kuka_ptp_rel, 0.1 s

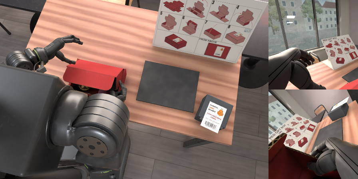R joints -34 4 -27 91 73 56 31, 309 -150 913, 97 19 -15, 16 -97 -19, 0, tips 12 31 103, 19 42 104, 4 44 105, -8 36 47, -18 35 43. L joints -21 23 -25 128 24 -30 24, 356 21 1038, 19 -67 -72, -92 14 -37, 66, tips 12 0 104, 18 -79 106, 3 -78 106, -10 -79 102, -23 -80 90. Torso joints 926. Base. Camera 25 -288 1812, 29 7 -95, 22 -98 -1

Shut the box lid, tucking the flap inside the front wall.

L: PTP_REL {A1 -0.99, A2 -4.56, A3 -4.73, A4 1.51, A5 -13.23, A6 -7.11, A7 -0.24}
L: GRIP(66.5)
